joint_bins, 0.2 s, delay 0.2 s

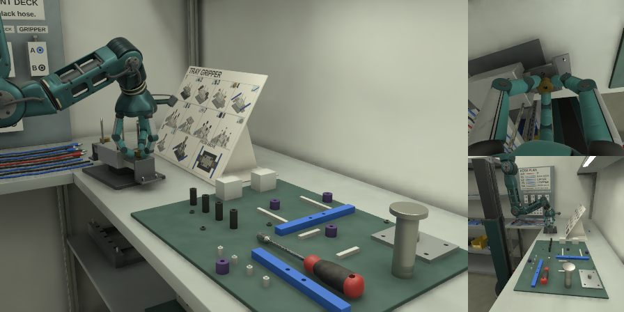R joints 17 -3 118 31 -88 134, 395 -36 85, 0 0 -100, -81 -59 0, 19, tips 0 -18 149, 15 9 149, -15 8 148. Torso joints 805. Base. Camera -260 -924 361, 72 64 -26, 66 -75 0

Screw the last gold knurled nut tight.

114 124 132 87 144 187 7 128 128 128 128 128 128 128 128 128 128 128 128 128
